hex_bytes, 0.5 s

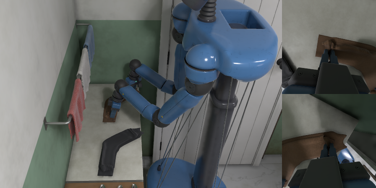R -36 1213 1581, -9 99 11, 80 0 60, 8. L -149 1211 1343, -26 97 -1, -3 0 100, 10. Base. Camera 2014, 1 62 79, 100 -2 0

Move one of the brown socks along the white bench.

7FC8707FC800800800ABA7FA79680A800800800AB5800800800
